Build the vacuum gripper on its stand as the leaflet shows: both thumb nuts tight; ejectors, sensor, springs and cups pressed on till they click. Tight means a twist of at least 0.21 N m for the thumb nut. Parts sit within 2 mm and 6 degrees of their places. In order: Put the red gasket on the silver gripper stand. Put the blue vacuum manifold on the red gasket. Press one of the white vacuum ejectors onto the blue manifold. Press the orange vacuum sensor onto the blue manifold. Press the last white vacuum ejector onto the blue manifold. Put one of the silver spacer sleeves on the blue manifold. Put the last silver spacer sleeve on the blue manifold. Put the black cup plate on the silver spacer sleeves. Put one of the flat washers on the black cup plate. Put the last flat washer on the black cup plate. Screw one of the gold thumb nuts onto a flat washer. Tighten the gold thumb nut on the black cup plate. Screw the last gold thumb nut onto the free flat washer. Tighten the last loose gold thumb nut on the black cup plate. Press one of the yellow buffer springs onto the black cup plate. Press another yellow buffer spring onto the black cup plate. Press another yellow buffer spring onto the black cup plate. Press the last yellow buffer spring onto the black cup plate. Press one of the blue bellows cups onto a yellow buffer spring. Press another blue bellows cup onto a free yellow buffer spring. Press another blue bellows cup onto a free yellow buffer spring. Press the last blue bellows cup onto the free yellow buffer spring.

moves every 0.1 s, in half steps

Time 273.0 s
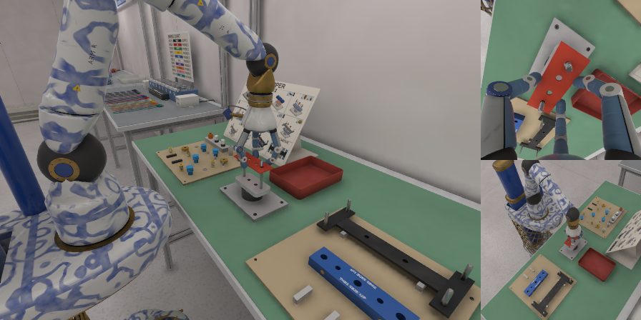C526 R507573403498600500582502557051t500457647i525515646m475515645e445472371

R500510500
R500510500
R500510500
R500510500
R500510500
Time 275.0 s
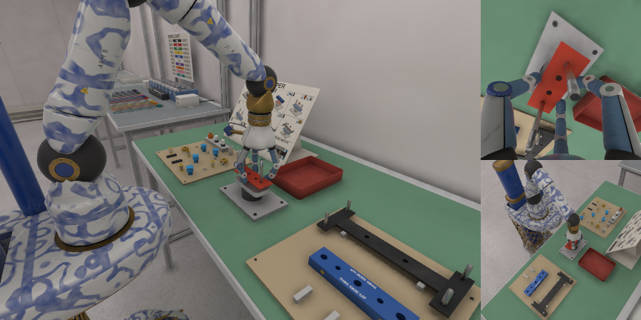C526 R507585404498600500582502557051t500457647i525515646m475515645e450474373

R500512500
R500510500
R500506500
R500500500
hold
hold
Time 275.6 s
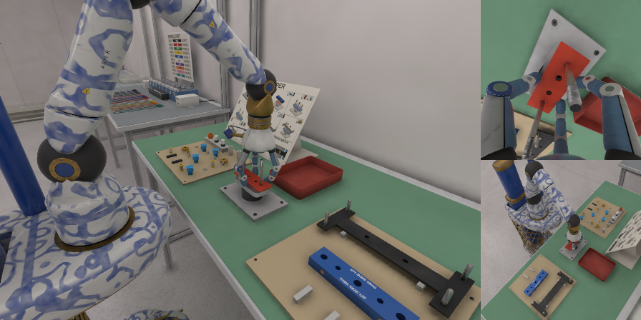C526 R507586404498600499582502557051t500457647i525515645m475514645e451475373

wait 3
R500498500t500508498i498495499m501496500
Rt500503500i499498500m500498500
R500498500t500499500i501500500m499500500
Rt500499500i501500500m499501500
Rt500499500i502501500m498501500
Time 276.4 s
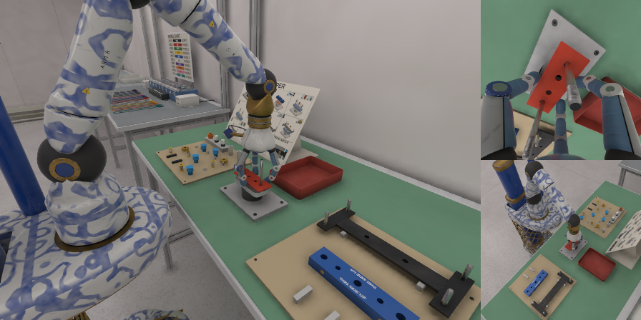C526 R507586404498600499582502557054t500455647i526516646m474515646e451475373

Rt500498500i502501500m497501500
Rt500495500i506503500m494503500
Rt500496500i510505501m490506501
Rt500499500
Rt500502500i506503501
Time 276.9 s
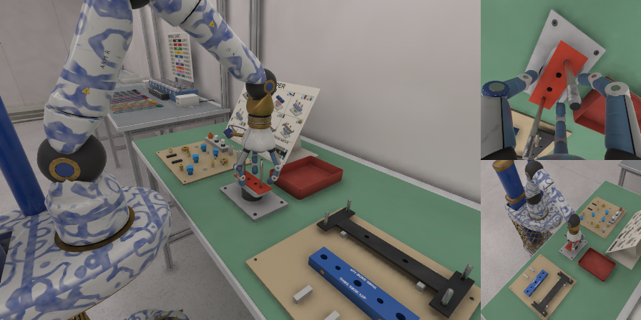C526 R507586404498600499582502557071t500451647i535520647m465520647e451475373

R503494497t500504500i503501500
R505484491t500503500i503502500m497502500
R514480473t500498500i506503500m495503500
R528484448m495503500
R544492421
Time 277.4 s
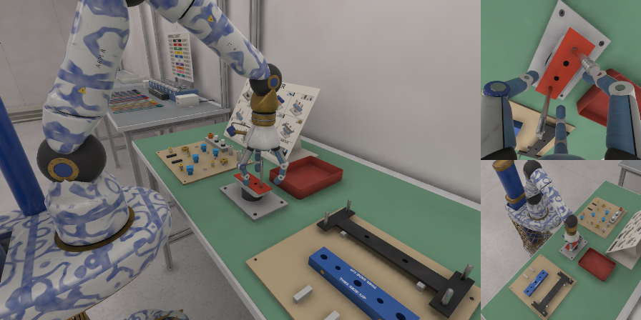C526 R510583398498600499582502557079t500452647i541524647m459523647e450474371

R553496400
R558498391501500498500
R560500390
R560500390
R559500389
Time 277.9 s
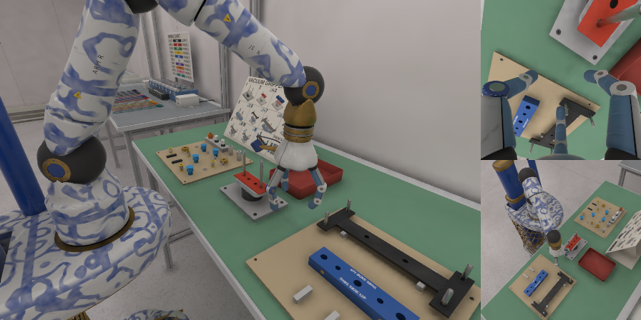C526 R527582369498600500582501557082t500451647i542524647m458524647e458478361

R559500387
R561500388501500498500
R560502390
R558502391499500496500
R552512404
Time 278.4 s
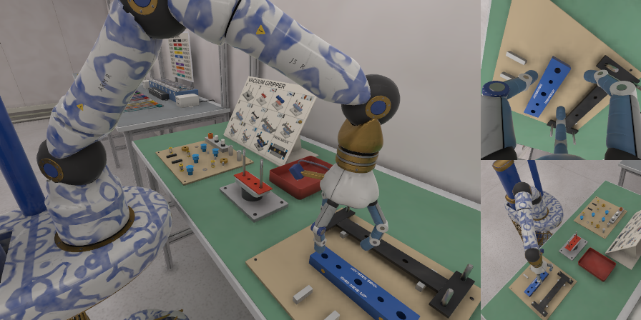C526 R543583339499600501582500558082t500451647i542524647m458524647e470487349

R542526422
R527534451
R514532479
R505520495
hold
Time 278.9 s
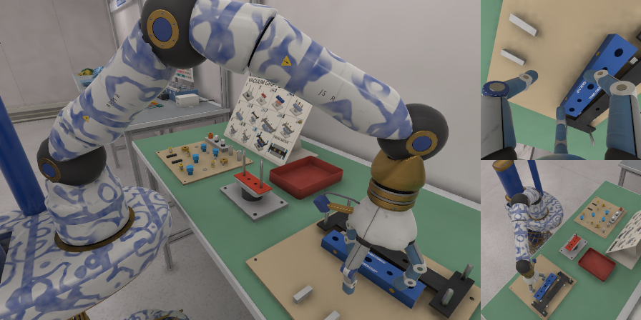C526 R550590327500600500582500557082t500451647i542524647m458524647e477496344

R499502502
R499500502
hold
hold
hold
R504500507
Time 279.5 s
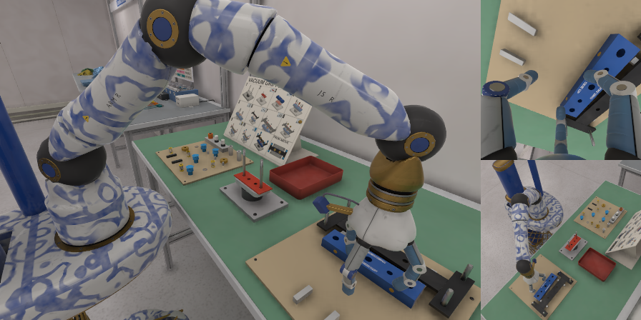C526 R550590327500600500582500557082t500451647i542524647m458524647e477496344

R511500513
R520500526500498500500
R528500536500496500500
R535498547500496500500
R539502550500496500500
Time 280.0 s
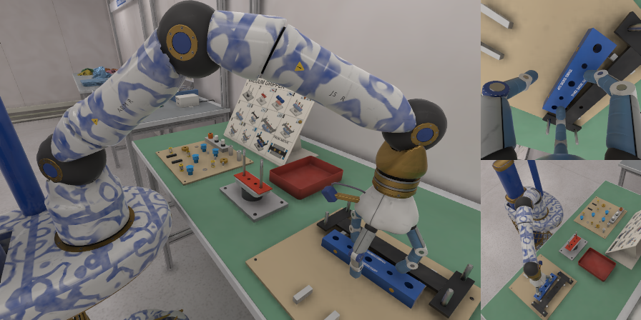C526 R557590336500600500580500559082t500451647i542524647m458524647e481499347

R531510539500496500500
R518520526
R508520510
R501512502
R497506497
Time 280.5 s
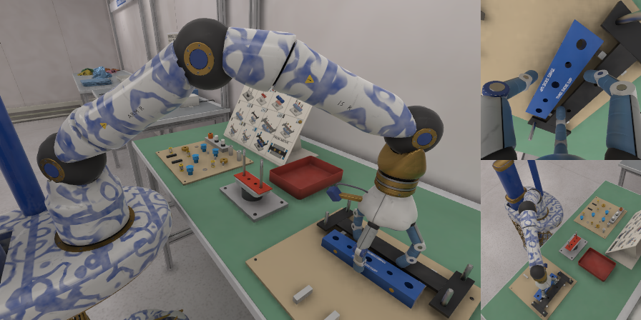C526 R561594341500600500580500561082t500451647i542524647m458525647e484504350

R493502494
R489502493
R489500493
R489500493
R490500491m500499500
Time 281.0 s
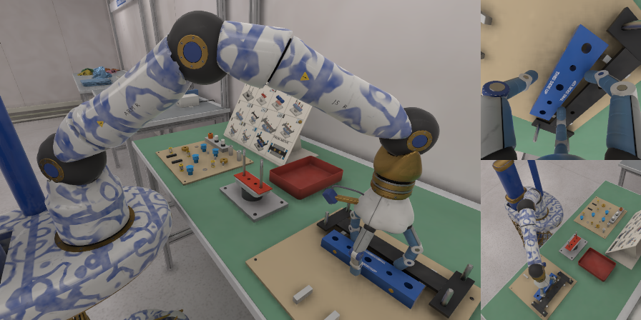C526 R558594339500600500580500561083t500451647i543526647m457526647e483502349

R490500491
R489500493i500498499m500498500
R493500494
R499500498m500497500
R503500503i499498500
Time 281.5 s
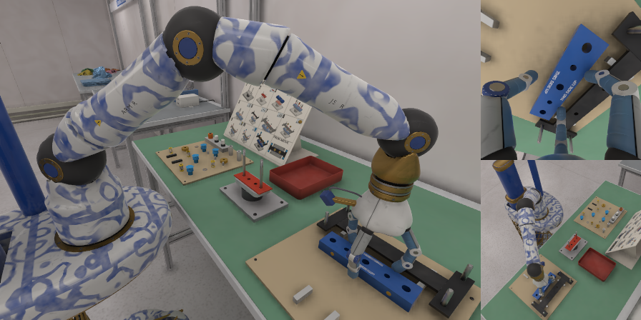C526 R557594338500600500580500561083t500451647i543525646m457525647e482501348

R507498506
hold
R502498501m501500500
Ri500501500
Rm500501500
Rm500501500
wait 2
R503502503
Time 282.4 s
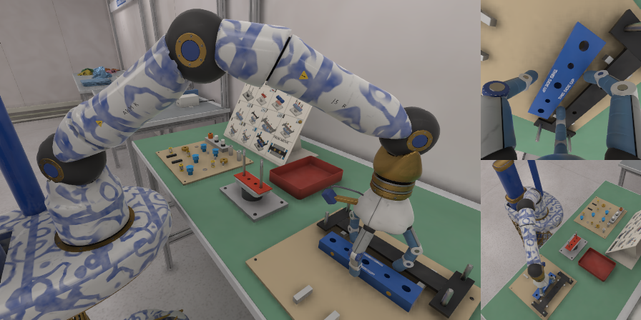C526 R558594339500600500580500561081t500451647i542524646m458524647e483501349

R505504505
R505512505
R503518503
R501516502
R501510502t500503500i498498501m502499500
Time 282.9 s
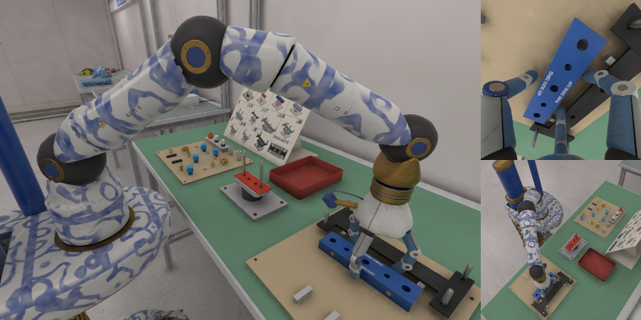C526 R559597340500600500580500561081t500451647i542524646m458524647e484503349

R500504500t500508500i493496500m507496500
R500502500t500512500i490494500m510494500
Rt500512500i490494500m510494500
Rt500500499i490494500m510494500
Rt500503499i497498499m503498499
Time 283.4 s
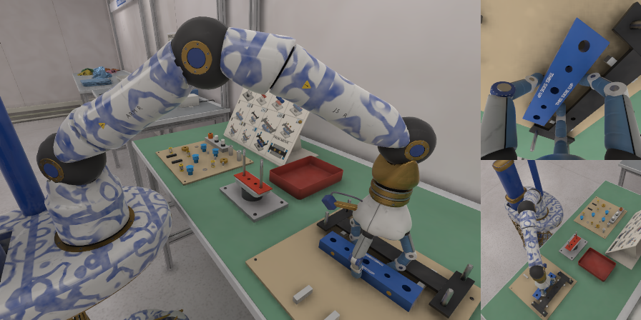C526 R559598340500600500580500561060t500460647i531519647m468519647e484504349

Rt500510497i494495497m506495497
Rt500517496i490492496m510492496
Ri490492496m510492496
Rt500518495i490490496m510490496
Ri493489497m508490497
Rt500516496m506489497
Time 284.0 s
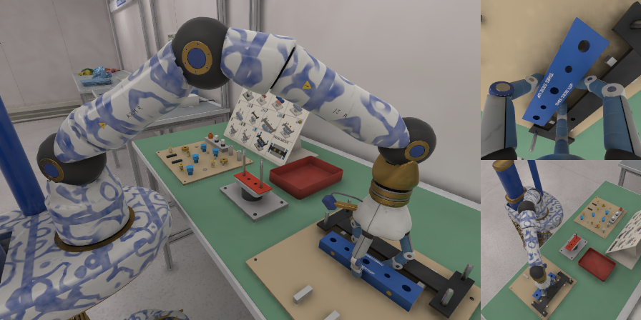C526 R559598340500600500580500561051t500461647i525517645m474517645e484504349

hold
Ri495488497m505489497
R500498500
Rt500517496i496488497m504488497
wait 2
R500486500
R500470500i497487498m503488498
R498442501
R494418507
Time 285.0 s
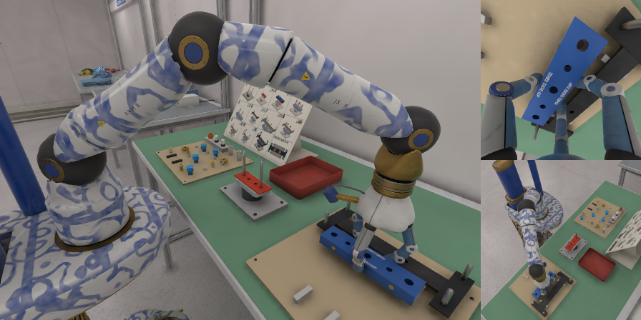C526 R559591340500600500580500561052t500460647i526516646m474516645e482501349

R485396519500502500500i498488497m501488497
R473386532
R457392551500502500500
R447406567499502502500
R435428582499502502500
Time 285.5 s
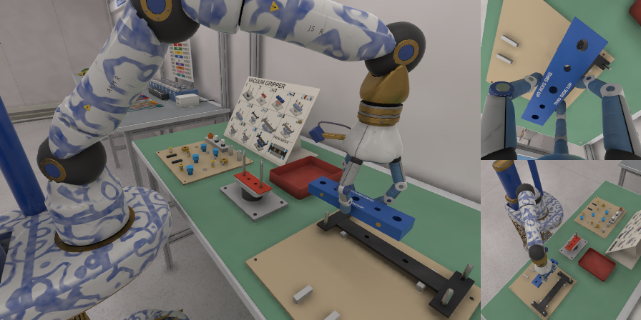C526 R550564351501600500580499559052t500459647i526516645m474515645e470486355

R428448592499502502500
R420468597501504502500
R420482599
R419492601
R419496603499502502500
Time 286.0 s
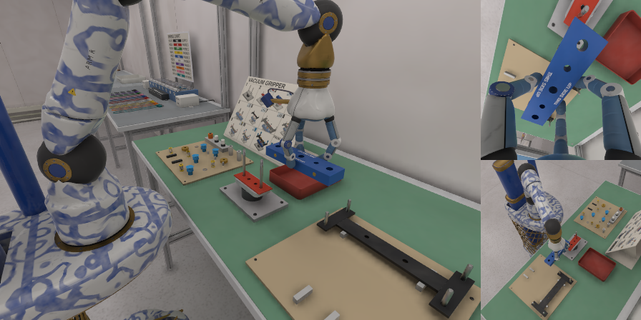C526 R529557376501600500582499558052t500459647i526516645m474515645e451474364

R419498603
R420498599501502502500
R429502589501502502500
R442506571
R463510546
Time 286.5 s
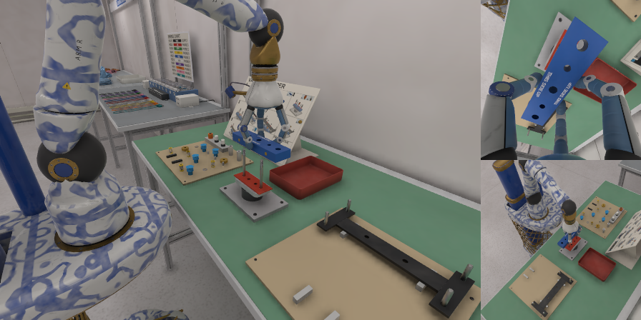C526 R509557401501600500583500556052t500459647i526516645m474515645e438469369

R481514524
R494510509
hold
R500496500500502500500
hold
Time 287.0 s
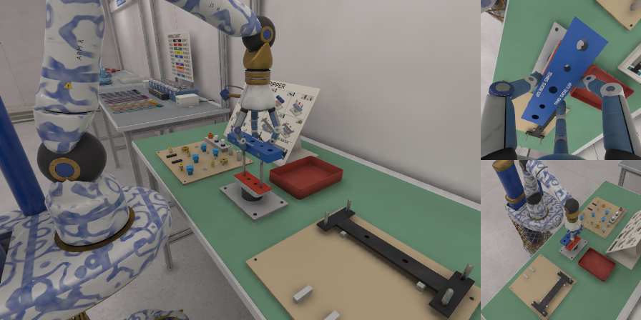C526 R506560404500600500583500556052t500459647i526516645m474515645e438469369

hold
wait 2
R500500500
R500506500499498502500
R500508500
R502508501501500502500
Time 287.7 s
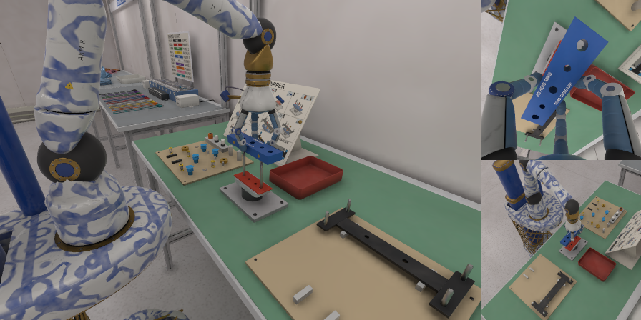C526 R507561404499600500583501556052t500459647i526516645m474515645e439469370

R500508500
R500508500
R500508500
R500508500
R500508500
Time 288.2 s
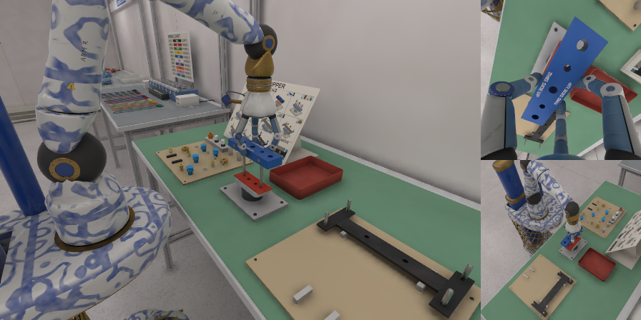C526 R507564404499600501583501556052t500459647i526516645m474515645e440470370

R500508500
R500508500
R500508500
R500508500
R500508500
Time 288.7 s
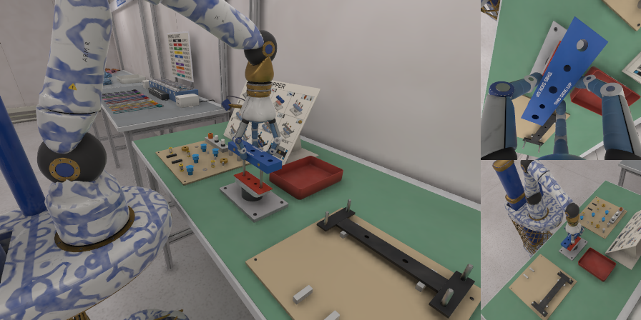C526 R507567404499600501583501556052t500459647i526516645m474515645e441470370

R500508500t500519494m501490498
R500508500
R500508500
R500496500
hold
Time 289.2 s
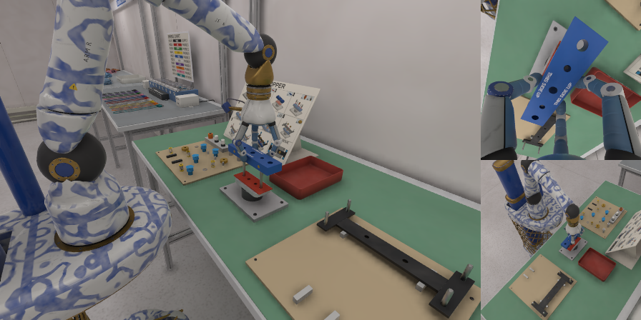C526 R507568404499600500583501556052t500459646i525516645m474515645e442471370

hold
hold
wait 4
R499498498
R499502498
R500506500
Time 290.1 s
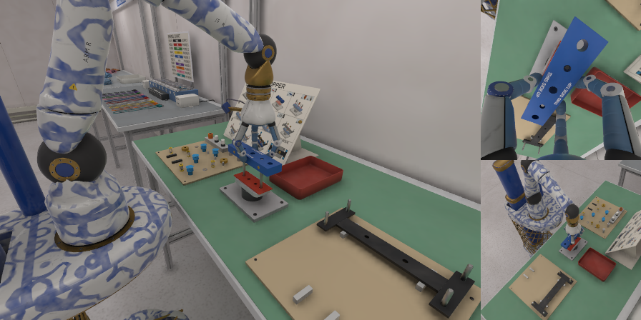C526 R507569404499600501583501556052t500459646i525516645m474515645e442470370

R500508500
R500508500
R500508500
R500510500
R500510500
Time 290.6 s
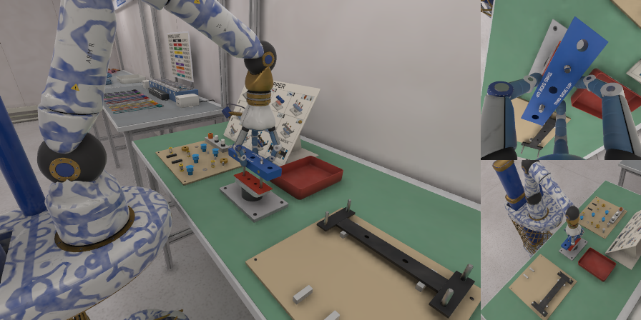C526 R507572404499600501583501556052t500459646i525516645m474515645e443471371

R500508500
R500508500
R500508500
R500508500
R500508500
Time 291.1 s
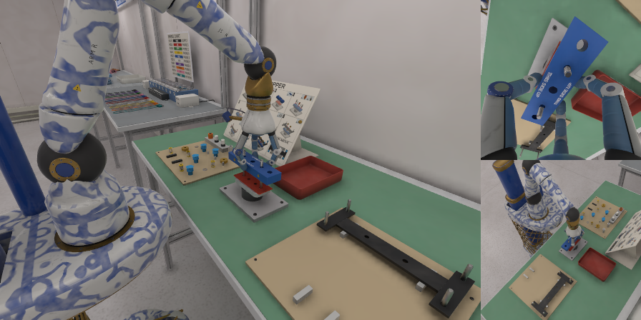C526 R507575404499600501583501556052t500459646i525516645m474515645e444472371

R500508500
R500508500
R500508500
R500510500
R500510500
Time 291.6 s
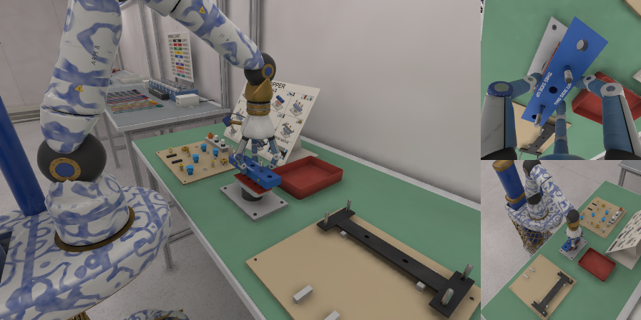C526 R507578404499600501583501556052t500459646i525516645m474515645e446472372

R500508500
R500508500
R500508500
R500508500i499489498m502490498
R500508500
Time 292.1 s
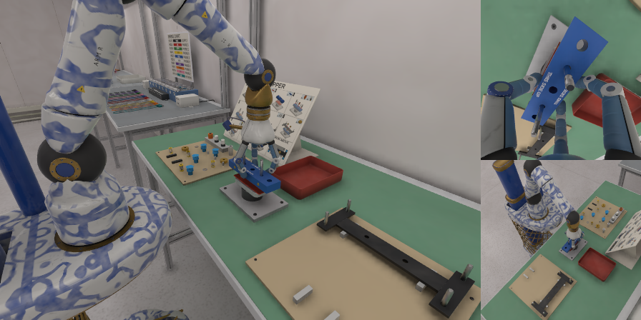C526 R507581404499600501583501556052t500459646i526516645m474515645e447473372

R500510500
R500510500
R500508500
R500508500
R500508500
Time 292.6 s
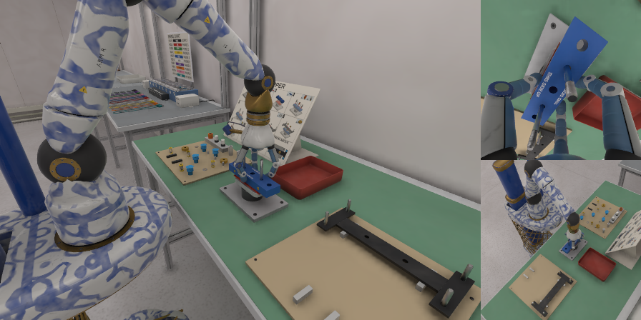C526 R507584404499600501583501556052t500459646i526516645m474515645e449474373

R500506500
R500502500
hold
R500498500
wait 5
R500496500t500517496i497493498m504494499
R500498500t500508498i499496499m501496499
Rt500499500i501500500m499500500
Rt500499500
Rt500499500i502500500m498500500
Rt500499500i503501500m497501500
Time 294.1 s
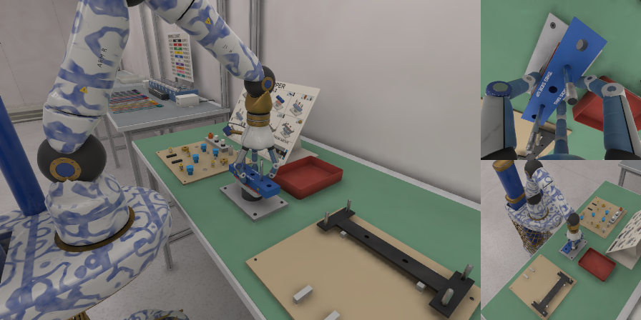C526 R507585404499600501583501556056t500456647i527517645m473517645e449474373

Rt500497500i504502500m496502500
Rt500494500i512506501m489505501
Rt500496500i510505501
Rt500499500i507503501
R500490500t500503500
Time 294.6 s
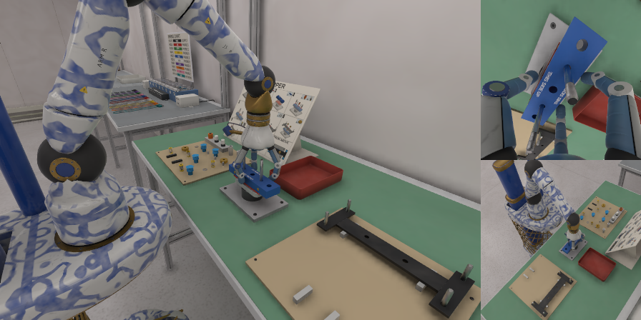C526 R506584404498600501583501556074t500452647i538522647m462522646e449474373

R500478500t500501500i499499500m501500500
R499454504500496500500t500506500i494496500m506497500
R497432510500492500500t500511500i490494500m510494500
R490414530500486500500t500512500i490494500m510494500
R481406557500480500500t500512500i489494500m510494500
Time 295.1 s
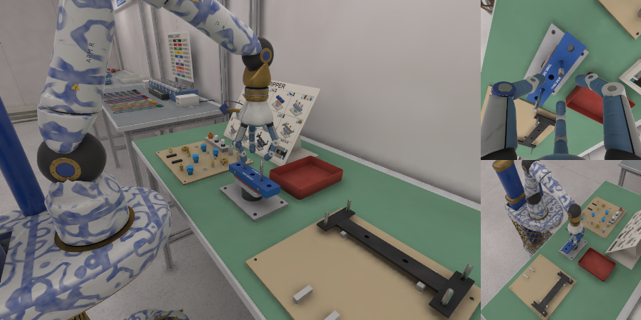C526 R505567409499600501578500562051t500465647i528516647m471516646e442471371

R472418582498474499500t500512500i490494500m510494500
R467438601498472501500t500510500i495497500m504498500
R464460612499474502500i497498500m504498500
R462476618502474501500t500502499i496498499m503498499
R461486622502472501500t500501500i499499500m500500501
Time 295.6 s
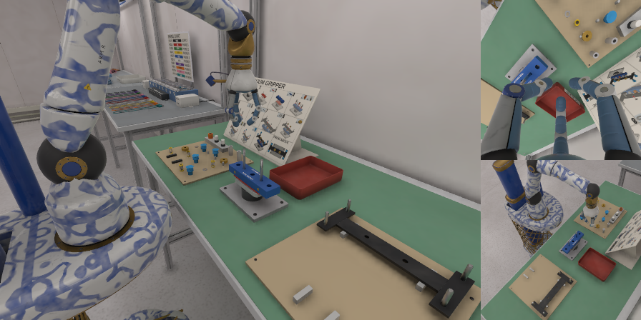C526 R495554437499600500560501580031t500476646i520511646m479512646e441472378

R459496622500474500500t500502499i498499499m502499499
R459506622500474500500t500507498i493496497m507496497
R459512622502474499500t500500501i501500500m501499500
R462526618502474499500t500498501m499501501
R463540614502472499500
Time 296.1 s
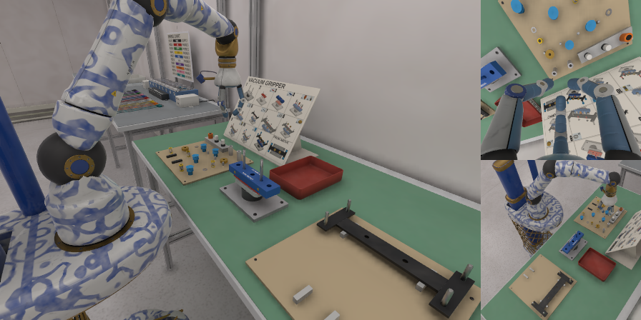C526 R484558470500600499539501592028t500478647i519511646m481511646e448481396

R467562601502472501500
R471582585502474499500
R482590561502478499500
R488588536502486499500
R496568515502492499500
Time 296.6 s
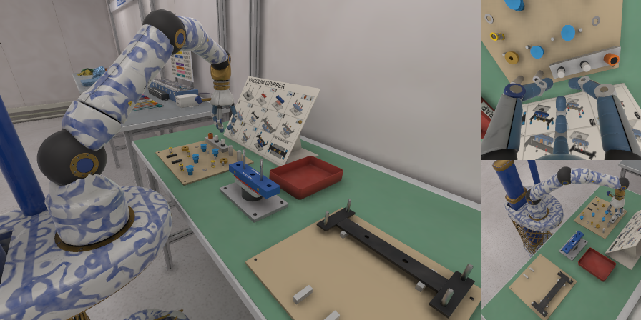C526 R478579487500600499520501598030t500477647i520511646m481512646e452495413

R499544504
R501522498
R501508498
hold
hold
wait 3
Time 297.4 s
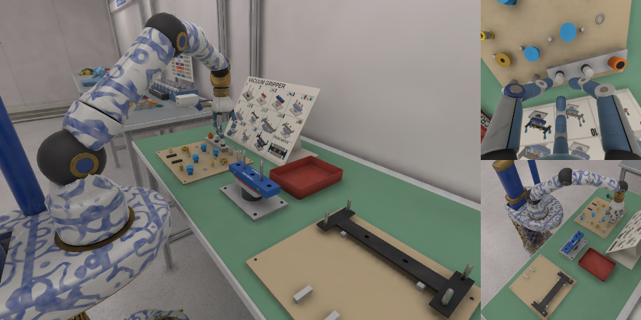C526 R478584488500600500520500598030t500477647i520511646m481512646e453497414

R501504498
R501508498
R499516498
R499524498
R498528499
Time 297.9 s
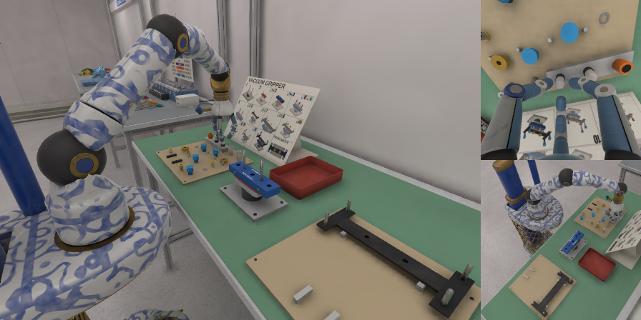C526 R478588487500600500520500598030t500477647i520511646m481512646e454497414

R498526499
R498518499
R500510500t500503500i498499500m501499500
Rt500505500i496498500m503498500
R501502498t500505500
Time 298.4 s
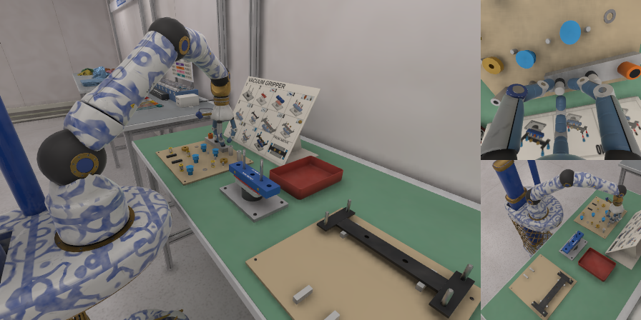C526 R477592487500600500520500598024t500481647i518510646m482510646e454499415

Rt500505500i496498500m504498500
R500500500t500505500i496498500m504498500
Rt500505500i496498500m504498500
Rt500500499i496498500m504498500
Rt500499500i501500500m504498500
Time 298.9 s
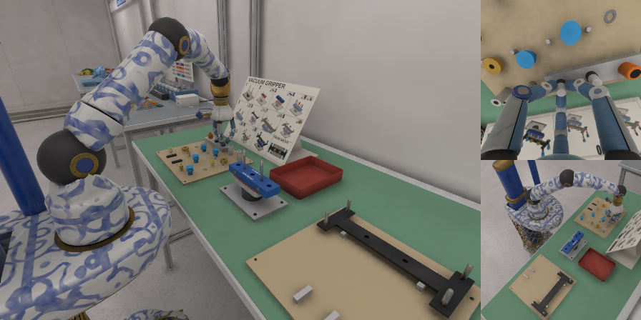C526 R477592487500600500520500598015t500484647i513508647m488508646e454499415

Ri501500500m504497500
Rm504497500
Rt500502499i498499499m501499499
Rt500508497i491495496m507496496
Rt500511495i487493493m511494493
